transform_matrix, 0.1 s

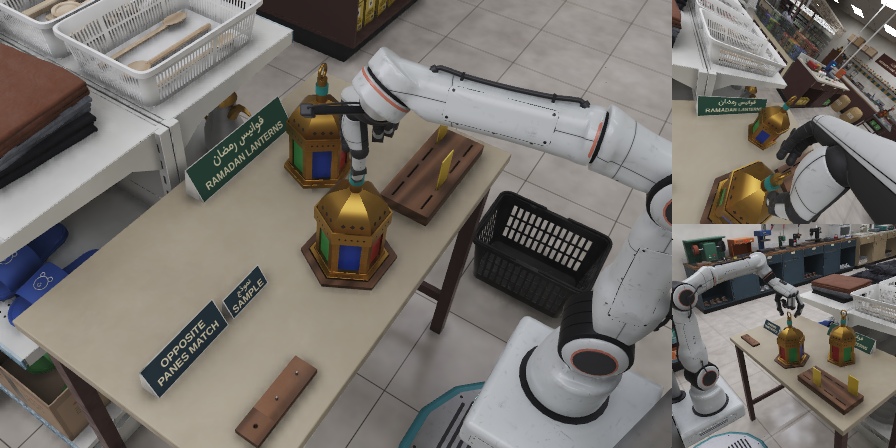R 562 6 286, -1 -1 -100, 61 -79 0, 56, tips 21 28 176, 34 105 178, 9 106 177, -14 57 94, -30 56 84. Base. Camera 155 743 1059, 34 -57 -75, -83 -56 5
matrix: 0.795 0.607 -0.009 0.562 0.607 -0.795 -0.006 0.006 -0.011 -0.001 -1.000 0.286; gripper: 0.056; thumb: 0.021 0.028 0.176; index: 0.034 0.105 0.178; middle: 0.009 0.106 0.177; ring: -0.014 0.057 0.094; little: -0.030 0.056 0.084
base: 0.000 0.000 0.000

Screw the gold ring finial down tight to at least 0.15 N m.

matrix: 0.543 0.840 0.002 0.560 0.840 -0.543 0.000 0.007 0.001 0.002 -1.000 0.286
